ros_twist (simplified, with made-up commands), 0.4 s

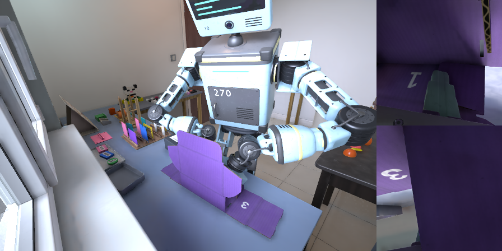R 441 -78 48, 83 -12 -55, 16 99 2, 2. L 492 84 55, 31 -42 -85, 62 77 -15, 0. Base. Camera 944 280 552, -76 -51 -41, -53 85 -7

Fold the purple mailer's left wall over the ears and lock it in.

right_twist: {linear: {x: 0.000, y: 0.000, z: 0.000}, angular: {x: 0.00, y: 0.00, z: 0.00}}
right_gripper: {position: 0.000}
left_twist: {linear: {x: -0.064, y: 0.128, z: 0.109}, angular: {x: 0.30, y: 0.30, z: 0.25}}
left_gripper: {position: 0.000}
cmd_vel: {linear: {x: 0.000, y: 0.000}, angular: {z: 0.000}}
